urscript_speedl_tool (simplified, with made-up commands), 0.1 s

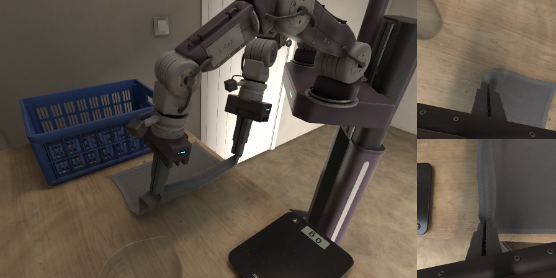R 89 388 575, -17 95 -26, -76 4 65, 3. L -107 388 421, -21 98 -5, -62 -10 78, 2. Camera 1378, 1 52 85, 100 -2 0

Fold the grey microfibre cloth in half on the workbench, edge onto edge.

right: speedl(in_tool([0.009, 0.094, -0.076, -0.06, -0.03, 0.39]), a=5)
right: rq_move(254)
left: speedl(in_tool([0.014, 0.087, -0.052, -0.11, 0.04, 0.00]), a=5)
left: rq_move(255)
